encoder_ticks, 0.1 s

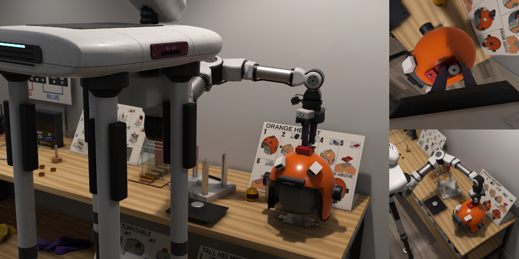R joints -15 111 93 92 69 87 -153, 699 -284 290, 0 0 -100, 98 -21 0, 33. Torso joints 677. Base. Camera -840 -854 752, 80 55 -26, 57 -82 2
1874,3309,3109,3091,2836,3032,304,33,677,0,0,2048

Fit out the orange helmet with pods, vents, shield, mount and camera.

1876,3313,3113,3089,2832,3029,270,3,677,0,0,2048
